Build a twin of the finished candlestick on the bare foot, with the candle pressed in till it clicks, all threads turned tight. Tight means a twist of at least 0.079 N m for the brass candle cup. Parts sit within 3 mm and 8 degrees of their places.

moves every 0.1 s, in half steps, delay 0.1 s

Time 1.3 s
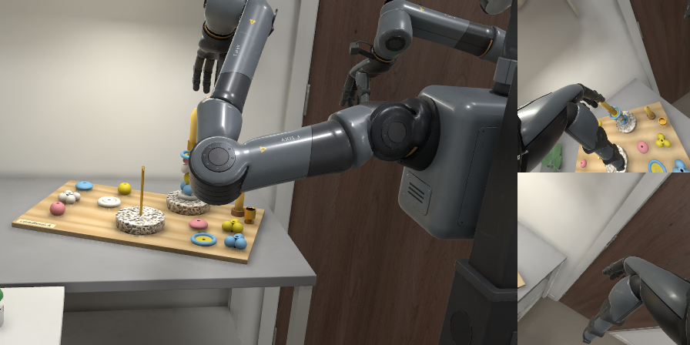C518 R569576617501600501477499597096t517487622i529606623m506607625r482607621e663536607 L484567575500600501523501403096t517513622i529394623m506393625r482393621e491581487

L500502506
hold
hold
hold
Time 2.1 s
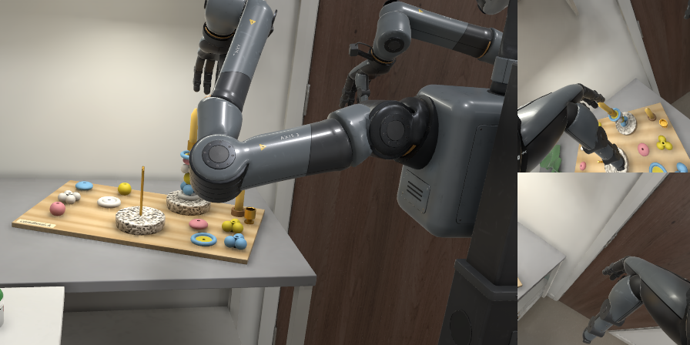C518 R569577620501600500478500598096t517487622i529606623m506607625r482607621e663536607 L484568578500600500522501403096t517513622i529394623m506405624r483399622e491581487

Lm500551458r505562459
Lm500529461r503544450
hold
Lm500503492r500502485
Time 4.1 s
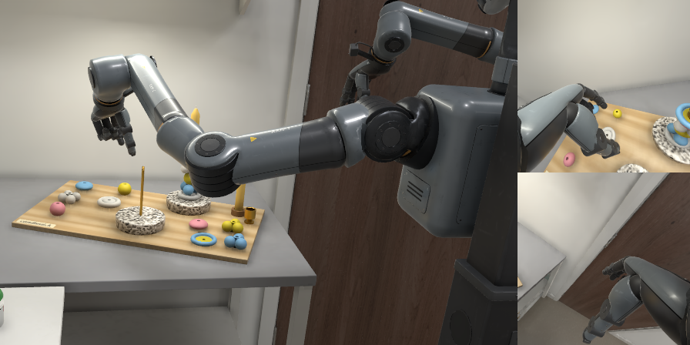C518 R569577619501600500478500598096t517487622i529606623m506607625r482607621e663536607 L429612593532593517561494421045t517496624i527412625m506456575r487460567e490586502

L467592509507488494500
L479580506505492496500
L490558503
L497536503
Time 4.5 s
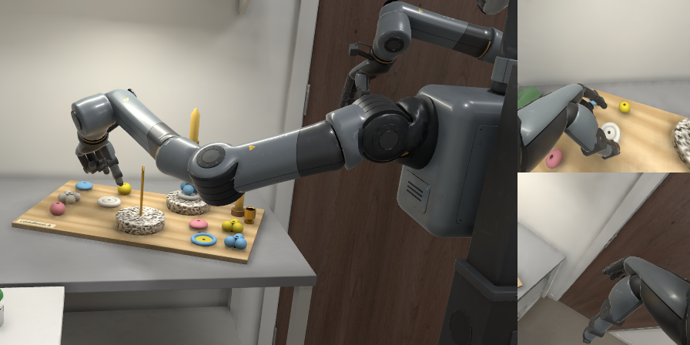C518 R569577619501600500478500598096t517487622i529606623m506607625r482607621e663536607 L423629594535591523565494425045t517496624i527412625m506456575r487460567e492591508

L501516502
hold
hold
L500500500
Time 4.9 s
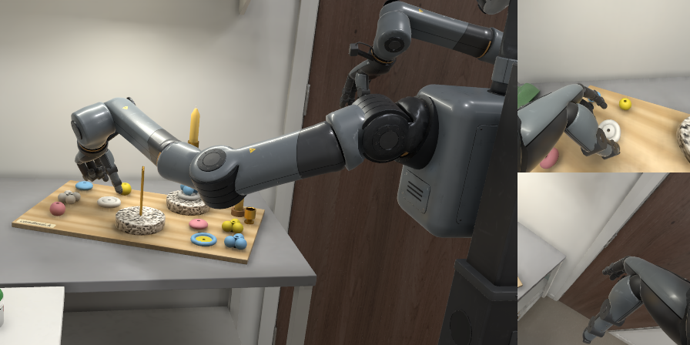C518 R569577619501600500478500598096t517487622i529606623m506607625r482607621e663536607 L423631595534591523566494425045t517496624i527412625m506456575r487460567e492592508

L500502500
L498514501
L496526501
L494534502
L494536502
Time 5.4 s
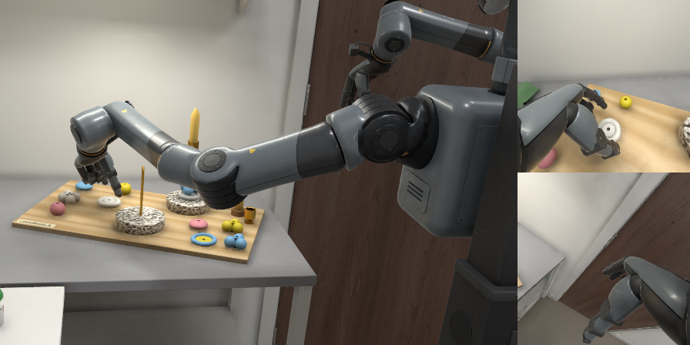C518 R569577619501600500478500598096t517487622i529606623m506607625r482607621e663536607 L423634595534591523566494425045t517496624i527412625m506456575r487460567e492593510

L498528501
L500518500
L500508500
hold
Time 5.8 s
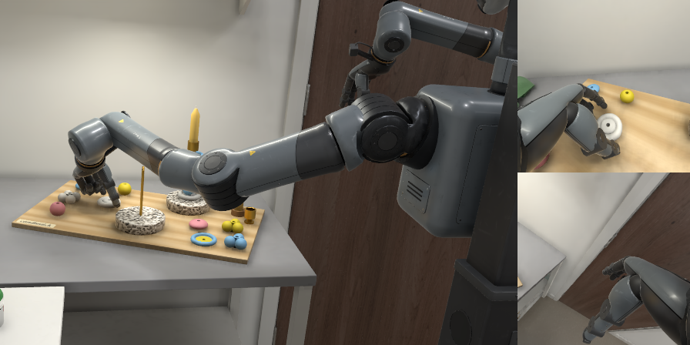C518 R569577619501600500478500598096t517487622i529606623m506607625r482607621e663536607 L422641595534591523566494425045t517496624i527412625m506456575r487460567e493594512

hold
hold
L501504498
L501508498
L500510500
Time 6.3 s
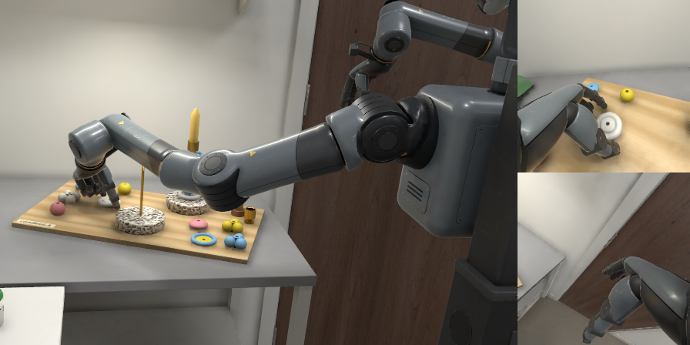C518 R569577619501600500478500598096t517487622i529606623m506607625r482607621e663536607 L422642595534591523566494425045t517496624i527412625m506456575r487460567e493595512

L500510500
L502500499
Li500499500
L498500501
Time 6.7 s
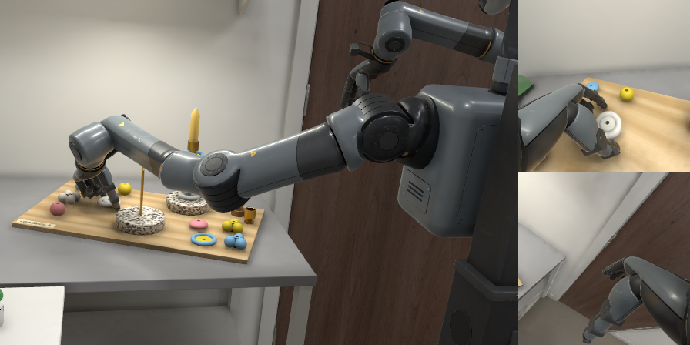C518 R569577619501600500478500598096t517487622i529606623m506607625r482607621e663536607 L422642595534591523566495425045t517496624i527412625m506456575r487460567e493595512

hold
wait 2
Lt500498500i500503500
L500502500t500496500i500505500
hold
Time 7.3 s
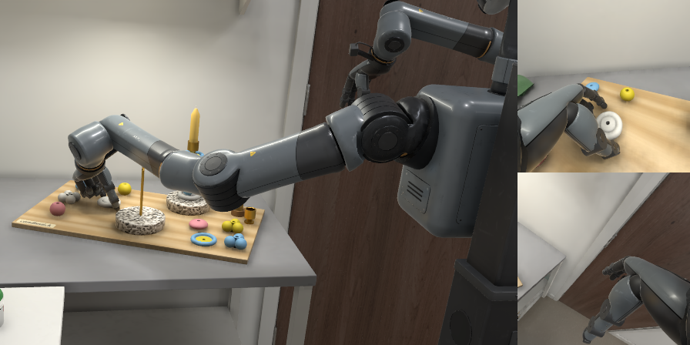C518 R569577619501600500478500598096t517487622i529606623m506607625r482607621e663536607 L422642595534591523566494425044t517495624i527413625m506456575r487460567e493595512

Lt500497500i500505500
Lt500497500i500505500
Li500505500
Lt500497500i500505500
Li500505500
Lt500497500i500505500
Lt500497500i500505500
Lt500497500i500505500
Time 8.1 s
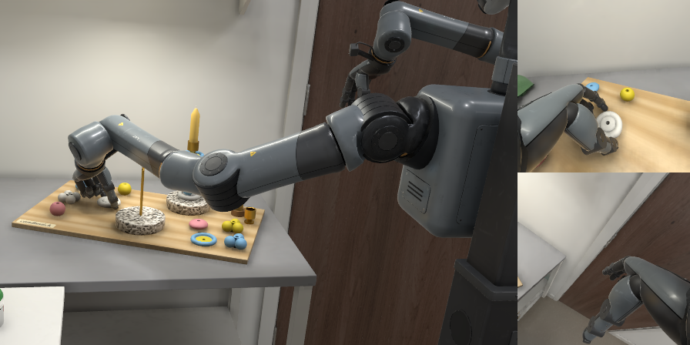C518 R569577619501600500478500598096t517487622i529606623m506607625r482607621e663536607 L422642595534591523566495425035t517489624i527420625m506456575r487460567e493595512

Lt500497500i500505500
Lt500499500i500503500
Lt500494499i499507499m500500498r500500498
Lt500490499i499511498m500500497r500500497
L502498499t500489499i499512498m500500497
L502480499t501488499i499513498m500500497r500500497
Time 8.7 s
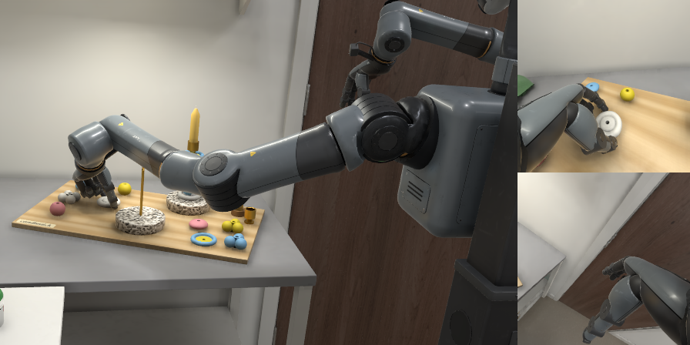C518 R569577619501600500478500598096t517487622i529606623m506607625r482607621e663536607 L422642595534591523566495425031t517486623i526422625m506456573r487460565e493595512

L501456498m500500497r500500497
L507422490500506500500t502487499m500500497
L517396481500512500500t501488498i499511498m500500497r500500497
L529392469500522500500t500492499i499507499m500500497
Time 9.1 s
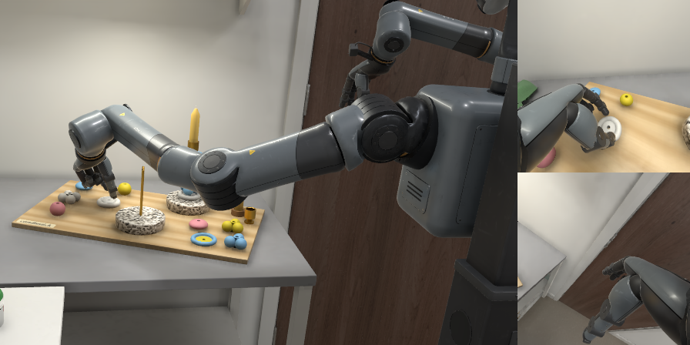C518 R569577620501600500478500598096t517487622i529606623m506607625r482607621e663536607 L423630593534591522564494423014t517475623i525434623m506456569r487460561e492591507

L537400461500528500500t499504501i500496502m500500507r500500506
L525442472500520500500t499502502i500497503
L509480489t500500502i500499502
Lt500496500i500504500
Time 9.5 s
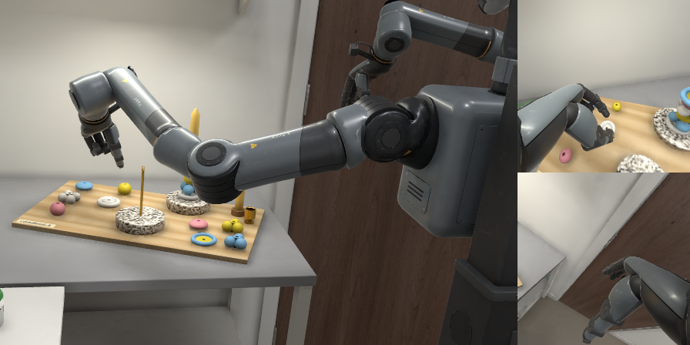C518 R569577619501600500478500598096t517487622i529606623m506607625r482607621e663536607 L429613587536592516552495415014t517475623i525433625m506456574r487460566e490587501

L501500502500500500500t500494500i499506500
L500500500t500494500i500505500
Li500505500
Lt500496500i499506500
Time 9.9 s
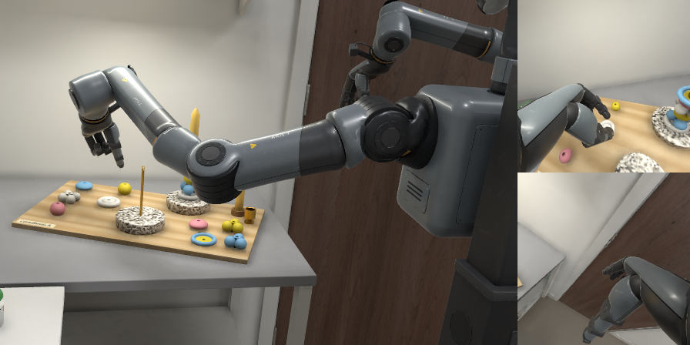C518 R569577619501600500478500598096t517487622i529606623m506607625r482607621e663536607 L429613587536592516552495415005t517469624i525439625m506456575r487460567e490587501

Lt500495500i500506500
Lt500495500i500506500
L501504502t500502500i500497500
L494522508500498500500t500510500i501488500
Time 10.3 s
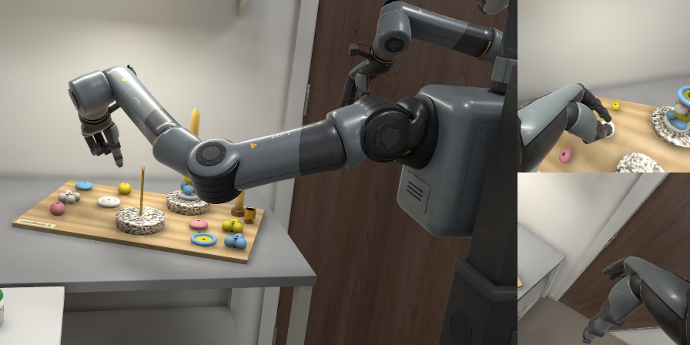C518 R569577619501600500478500598096t517487622i529606623m506607625r482607621e663536607 L429613587536592516552495414000t517464624i524446625m506456575r487460567e490587501

L486544516500494500500t500516500i502482500
L478564525500488500500t500518500i502481500
L475576528500482500500t500518500i502482500
L478570525500482500500t500518500i502483500
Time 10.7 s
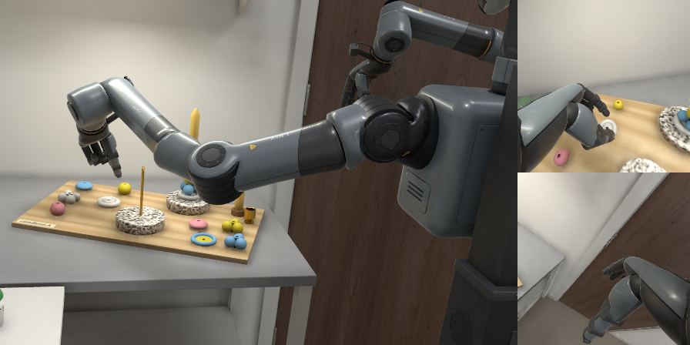C518 R569577619501600500478500598096t517487622i529606623m506607625r482607621e663536607 L425624591536592519557494418023t517480624i526427625m506456575r487460567e491590508

L484558517500484500500
L491540511500488500500
L495524505
L499512502
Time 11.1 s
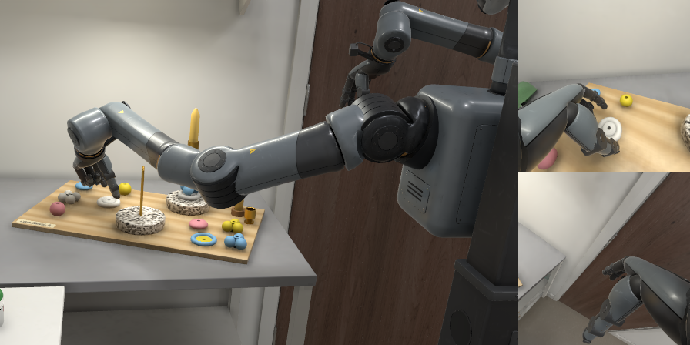C518 R569577619501600500478500598096t517487622i529606623m506607625r482607621e663536607 L422635594534591522565494424044t517495624i527413625m506456575r487460567e492593511

hold
hold
hold
hold
L499514498
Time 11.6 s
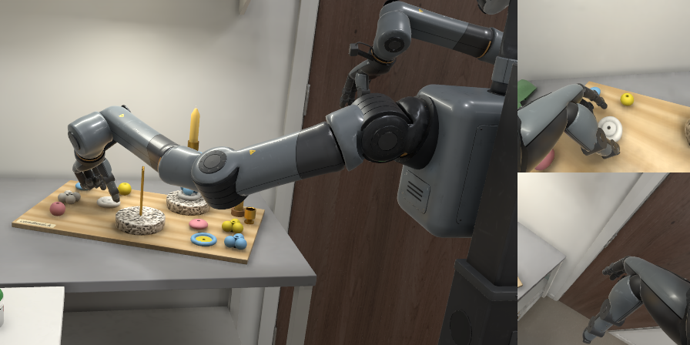C518 R569577619501600500478500598096t517487622i529606623m506607625r482607621e663536607 L422637595534591522565494424045t517496624i527413625m506456575r487460567e493593512

L499528496
L499526498502498499500
L500516500
L502508499500500500500
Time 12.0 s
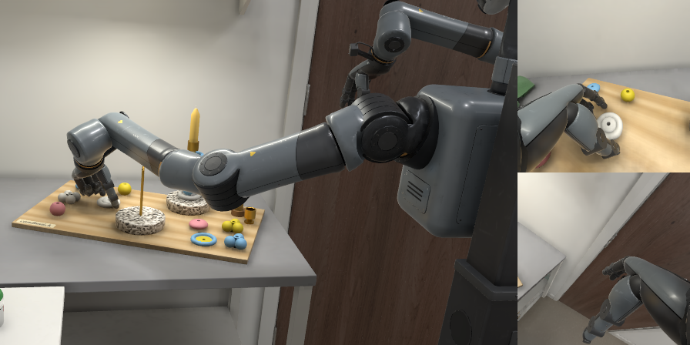C518 R569577619501600500478500598096t517487622i529606623m506607625r482607621e663536607 L422641594534591523566494425045t517496624i527413625m506456575r487460567e493595512

hold
hold
L500502500
hold
L500502500t500497500i500503500
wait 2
Lt500498500i500503500
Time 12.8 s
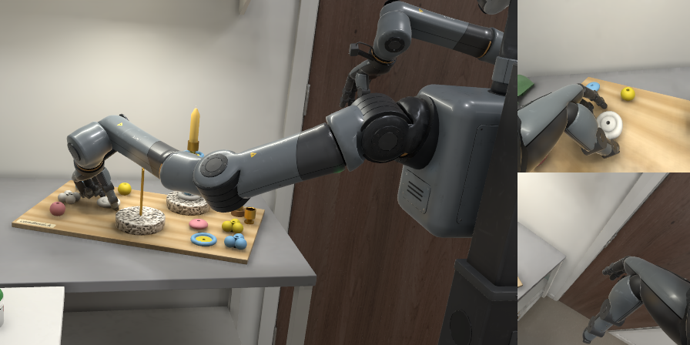C518 R569577619501600500478500598096t517487622i529606623m506607625r482607621e663536607 L422642594534591523566495425042t517493624i527413625m506456575r487460567e494595513

Lt500498500i500503500
hold
Lt500498500i500504500
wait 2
Lt500503500i500504500
hold
Li500504500
Lt500503500i500504500
Li500504500
Li500504500
L500500500t500502500i500505500
L502482499t500502500
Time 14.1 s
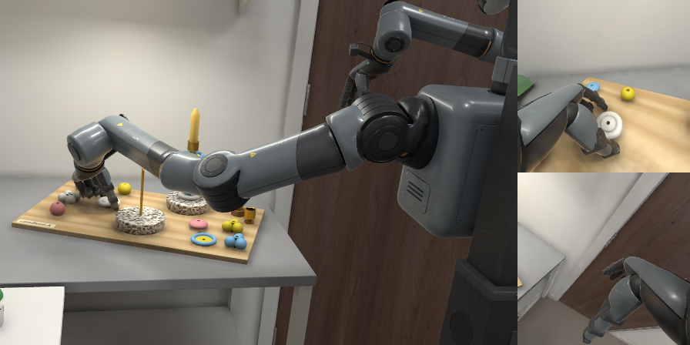C518 R569577619501600500478500598096t517487622i529606623m506607625r482607621e663536607 L422642594534591523566495425042t517495624i527417625m506456575r487460567e494595513

L503456497t500502500i500505500
L507422490500506500500t500502500i499505500
L515396481500512500500t500502500i499505500
L529390469500520500500t500502500i499505500
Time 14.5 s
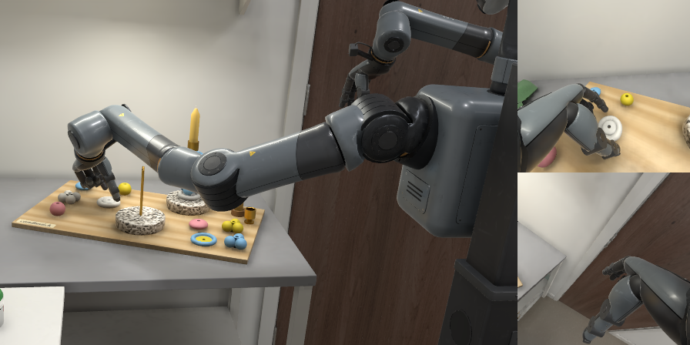C518 R569577619501600500478500598096t517487622i529606623m506607625r482607621e663536607 L423630593534591522563495423041t517497624i526424625m506456575r487460567e492591507

L540398457500530500500t500502500i499506500
L551412446500538500500t500502500i499506500
L559426437499544498500i499506500
L561448437499544498500t500502500i499506500e503486458
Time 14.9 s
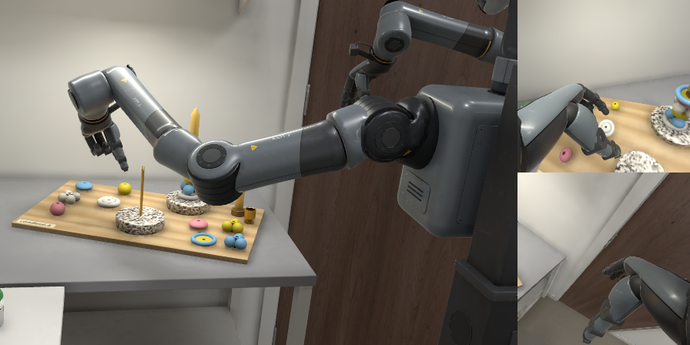C518 R569577619501600500478500598096t517487622i529606623m506607625r482607621e663536607 L433609583538592513544495410040t517500624i526431625m506456575r487460567e491587497

L554468443501540498500i499506500
L542484457501532498500t500502500i499506500
L529496471499522498500t500502500i499506500
L518504482499514498500i499506500
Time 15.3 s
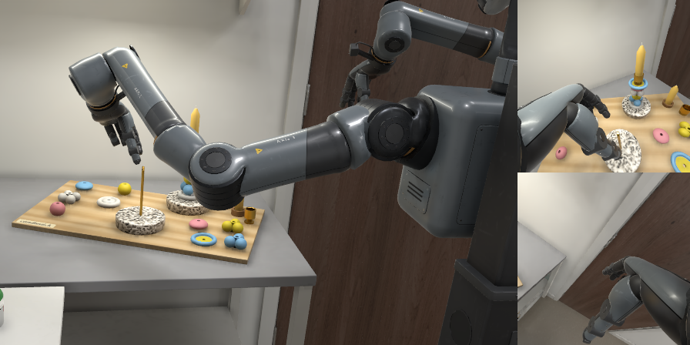C518 R569577619501600500478500598096t517487622i529606623m506607625r482607621e663536607 L443603572540592504521495402039t517502624i525437625m506456575r487460567e492586492

L512506490t500502500i499507500
L505504496i499507500
Li499507499
Lt501496501i500505498m500500499r500500499
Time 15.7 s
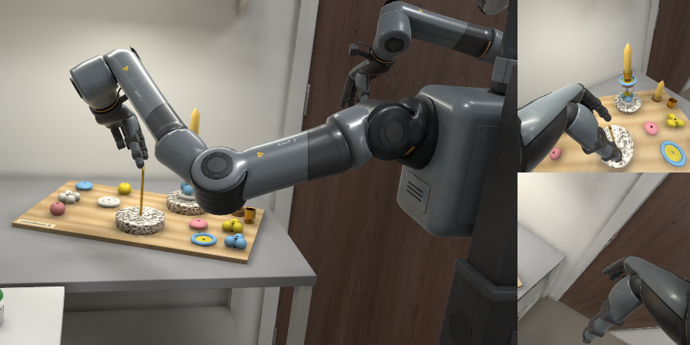C518 R569577619501600500478500598096t517487622i529606623m506607625r482607621e663536607 L446604569541591501515495401037t516504624i524445626m506456575r487460567e493587490

Lt501499499i500503499r500501500
Lt500497499r500501500
Lr500500501
Lt500496500
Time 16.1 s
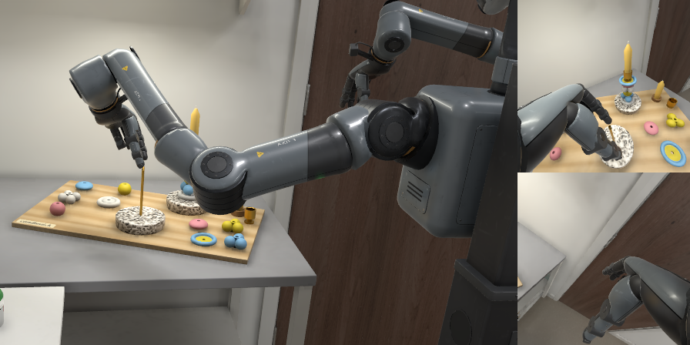C518 R569577619501600500478500598096t517487622i529606623m506607625r482607621e663536607 L445604569541591501515495401032t517501624i524450625m506456574r487460567e493587490

Lt500494500
Lt500493500
Lt500493500
Lt500492500
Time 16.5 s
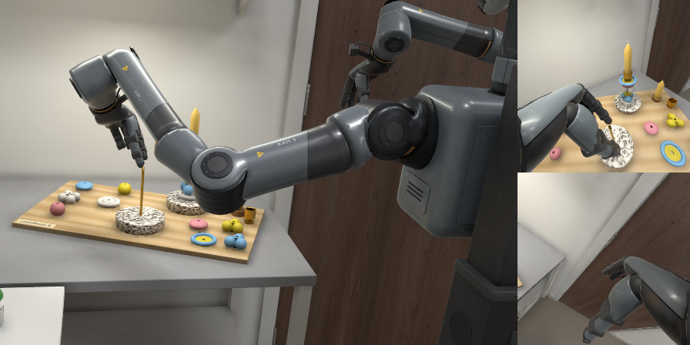C518 R569577619501600500478500598096t517487622i529606623m506607625r482607621e663536607 L445604569541591501515495401026t517495623i524450625m506456574r487460567e493587490

Lt500491500
Lt500491500
Lt500491500
Lt500492500
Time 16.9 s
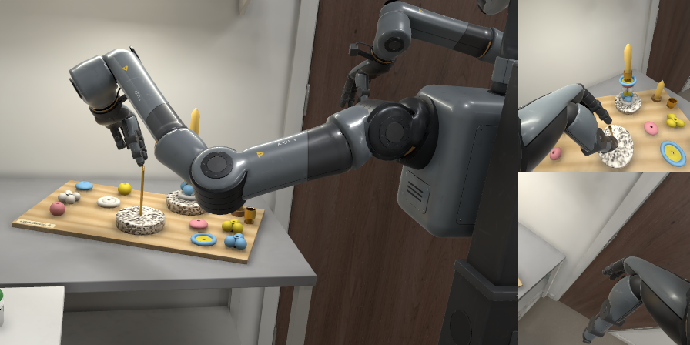C518 R569577619501600500478500598096t517487622i529606623m506607625r482607621e663536607 L445604569541591501515495401016t517485623i524450625m506456574r487460567e493587490

Lt500492500
Lt500493500
Lt500493500
Lt500493500
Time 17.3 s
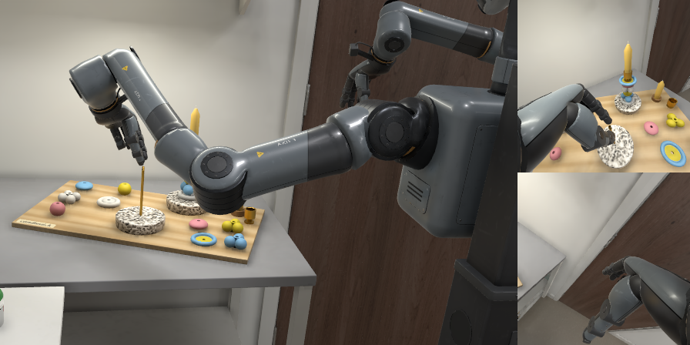C518 R569577619501600500478500598096t517487622i529606623m506607625r482607621e663536607 L445604569541591501515495401006t517476624i524450625m506456574r487460567e493587490

Lt500494500
Lt500494500
Lt500494500
L498500501t500498500i501493501
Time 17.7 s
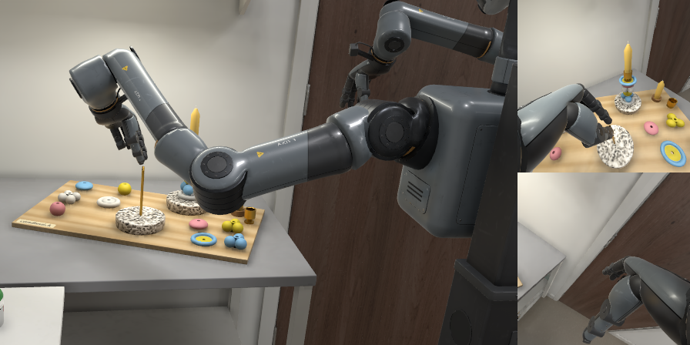C518 R569577619501600500478500598096t517487622i529606623m506607625r482607621e663536607 L445604569541591501515495401000t517468624i524450625m506456574r487460567e493587490

L489498512500492500500t500505500i502485500
L475500528500482500500t500512500i502481500
L462524542500474500500t500516500i502480500
L452552551500466500500t500518500i502481500
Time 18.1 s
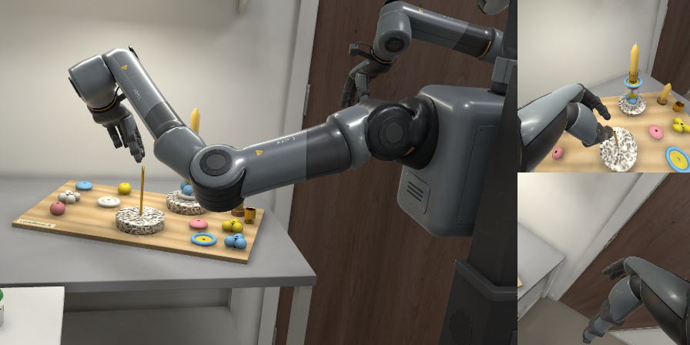C518 R569577619501600500478500598096t517487622i529606623m506607625r482607621e663536607 L443604572541591504521495402008t517471624i525437625m506456574r487460567e492587492

L450570552498464501500t500518500i502482500m500500501
L452574551500464500500t500514500i501487500
L454576550501466502500
L457576547501468502500
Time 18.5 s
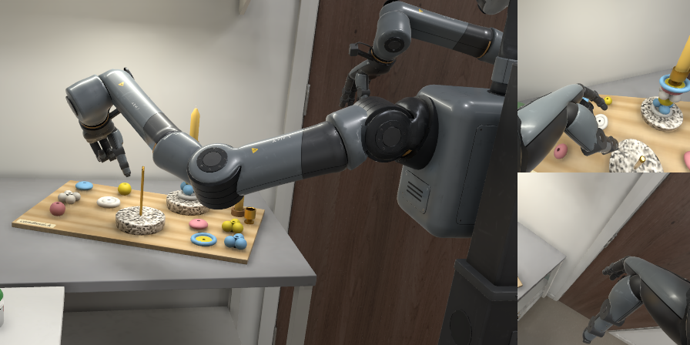C518 R569577619501600500478500598096t517487622i529606623m506607625r482607621e663536607 L430620585539591515548494413043t517494624i527413625m506456575r487460567e491590503

L464570541501472502500
L472560533501476502500
L481546522501484502500
L491528511
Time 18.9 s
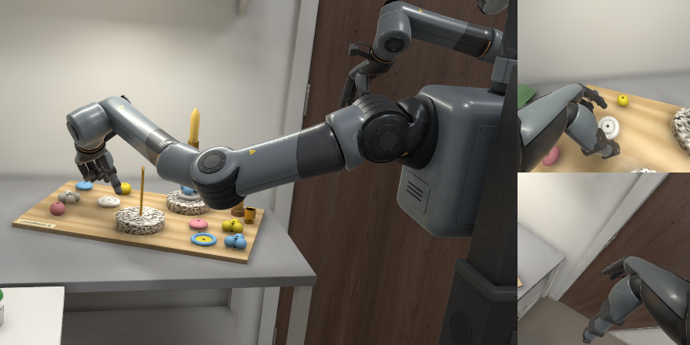C518 R569577620501600500478500598096t517487622i529606623m506607625r482607621e663536607 L423634593536591522564494423045t517496624i527412625m506456575r487460567e493593511

L497514503501496502500
hold
hold
hold
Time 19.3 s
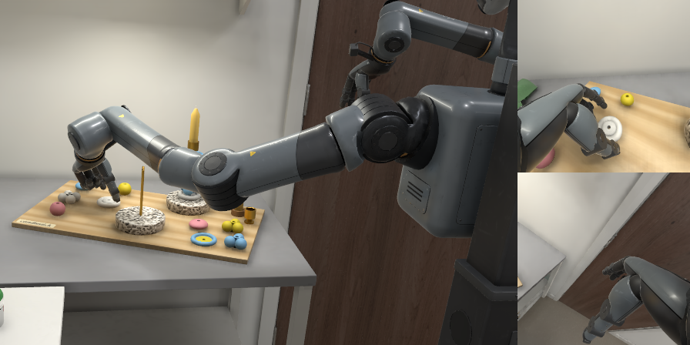C518 R569577619501600500478500598096t517487622i529606623m506607625r482607621e663536607 L422636594534591523566494425045t517496624i527412625m506456575r487460567e493594511

L498516501
L498530501
L500528500
L500518500
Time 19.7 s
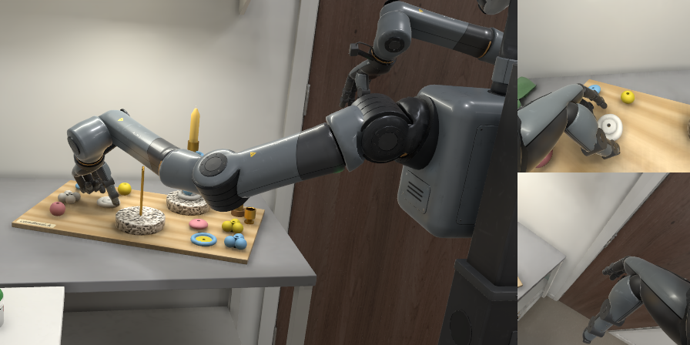C518 R569577619501600500478500598096t517487622i529606623m506607625r482607621e663536607 L422640594534591523566494425045t517496624i527412625m506456575r487460567e493595512

L500508500
hold
hold
hold
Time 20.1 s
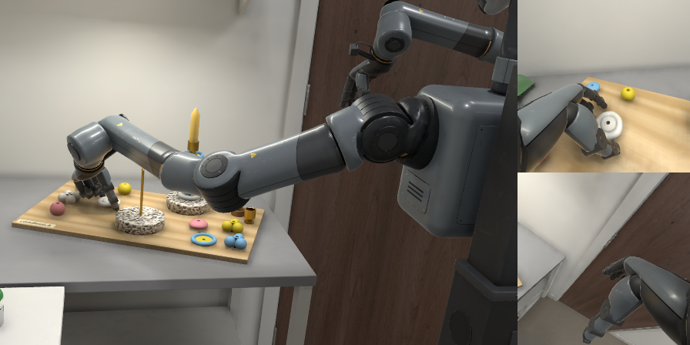C518 R569577619501600500478500598096t517487622i529606623m506607625r482607621e663536607 L422642594534591523566495425045t517496624i527412625m506456575r487460567e494595513

Lt500496500i500505500
L500502500498502501500
hold
Lt500497500i500505500
Li500505500
Lt500498500
Lt500498500i500505500
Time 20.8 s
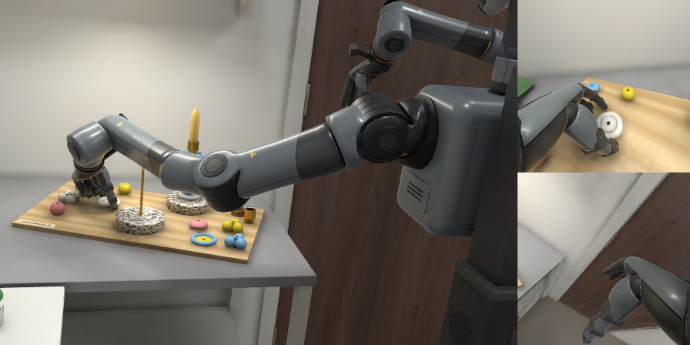C518 R569577619501600500478500598096t517487622i529606623m506607625r482607621e663536607 L421642594534591523565495424037t517490624i527417625m506456575r487460567e494595513

Lt500498500i500505500
Lt500498500
Lt500497500i500505500
Li500505500
Lt500497500
Lt500497500i500505500
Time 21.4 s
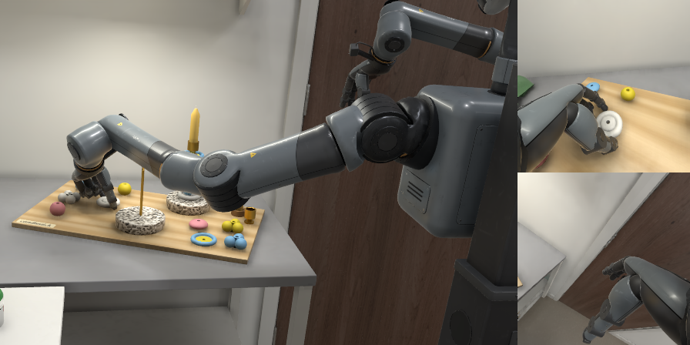C518 R569577619501600500478500598096t517487622i529606623m506607625r482607621e663536607 L421642594534591523565495424033t517487624i527420625m506456575r487460567e494595513

Lt500501500
Lt500499500i500503500m500500499r500500499
L501500498t500495499i500506499m500500497r500500497
L501482498t500493499
L503458497t500493499i499507499m500500497r500500497
L508422491500504500500t501493500m500500497r500500497
L517398481500512500500i499507500m500500497r500500497e486466465
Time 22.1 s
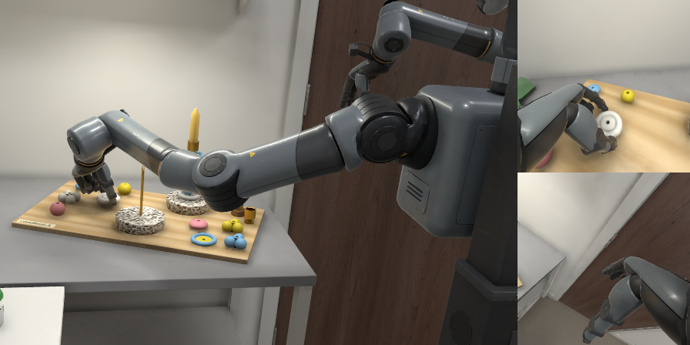C518 R569577620501600500478500598096t517487622i529606623m506607625r482607621e663536607 L422636594534591522565494424031t516486623i526422625m506456572r487460564e493593510

L529390469500520500500m500500497r500500497e486462458
L540398457500530500500m500500497r500500497
L551414446501538498500
L560428439501542498500m500500497r500499498
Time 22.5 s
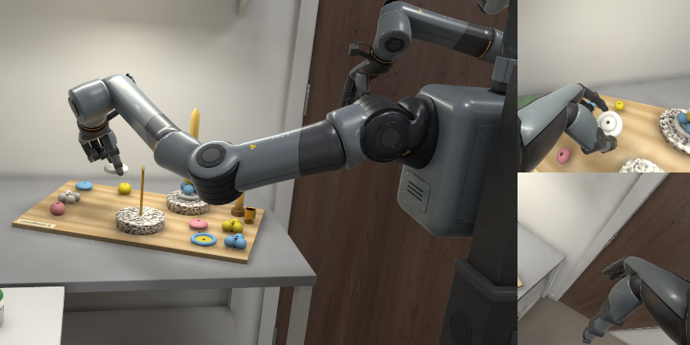C518 R569577619501600500478500598096t517487622i529606623m506607625r482607621e663536607 L428616587536592517554495416031t517486624i526422625m506456568r487460560e491588502

L560448439500542500500
L553468444499540498500
L542484457499532498500
L529496471499524498500
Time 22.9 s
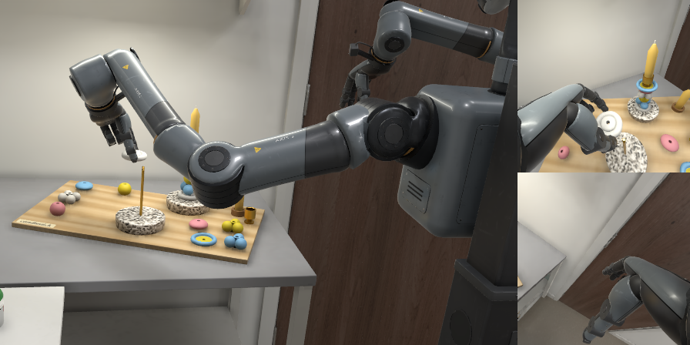C518 R569577619501600500478500598096t517487622i529606623m506607625r482607621e663536607 L442604573540592505523495403031t517486624i526422625m506456566r487459558e492586492

L518504482499514498500
L510506491499506498500
L507504494
hold
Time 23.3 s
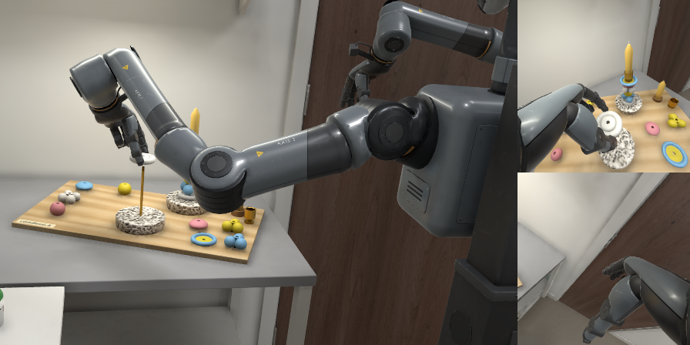C518 R569577619501600500478500598096t517487622i529606623m506607625r482607621e663536607 L445604570540592501515494401031t517486624i526422625m506456566r487459558e493587491

L500500500
hold
hold
L501502502
L502506501
